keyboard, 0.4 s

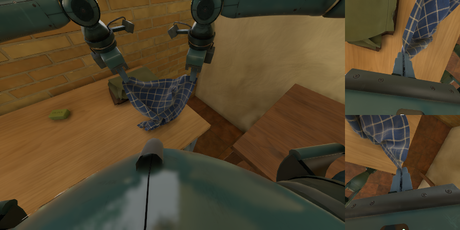R 77 250 375, 1 98 19, 30 -18 94, 2. L -172 246 362, 7 97 23, 55 15 -82, 2. Base. Head -8 52. Camera 493, 0 79 61, 100 0 0

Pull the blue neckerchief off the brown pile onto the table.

R> d14 r76 s12 i5 q13 l2 x2 L> a9 r77 s25 i6 e13 z3
